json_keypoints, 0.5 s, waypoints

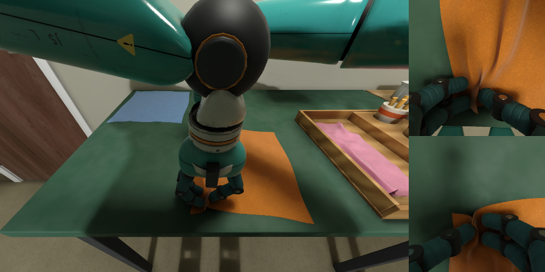R 524 -19 14, 0 -1 -100, -6 -100 1, 7, tips 0 -11 141, 12 13 144, -12 12 144. L 326 -7 14, 0 3 -100, -5 -100 -3, 9, tips 0 10 140, 12 -17 144, -12 -14 143. Base. Head 0 40. Camera 193 1 272, 76 0 -64, 0 -100 0
{"right": {"points": [523.6, -17.0, 134.1, 524.9, -5.3, 14.0, 523.3, -32.3, 14.3], "thumb": [0.0, -11.2, 140.8], "index": [11.5, 13.4, 143.6], "middle": [-11.5, 12.3, 143.5]}, "left": {"points": [325.3, -10.1, 134.1, 325.2, -21.0, 13.7, 326.5, 7.5, 14.5], "thumb": [0.0, 10.0, 140.2], "index": [11.5, -17.4, 144.2], "middle": [-11.5, -13.9, 143.3]}, "base": [0.0, 0.0, 0.000], "head": [0.001, 0.700]}

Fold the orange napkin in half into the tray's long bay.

{"right": {"points": [523.9, -17.4, 134.6, 525.9, 5.0, 14.3, 523.1, -43.1, 15.0], "thumb": [0.0, -23.4, 145.2], "index": [11.5, 22.3, 146.2], "middle": [-11.5, 21.4, 146.1]}, "left": {"points": [325.2, -11.1, 132.6, 324.9, -24.1, 12.3, 326.4, 7.4, 13.0], "thumb": [0.0, 14.4, 144.6], "index": [11.5, -14.4, 145.9], "middle": [-11.5, -15.2, 145.7]}, "base": [0.0, 0.1, 0.000], "head": [-0.001, 0.700]}
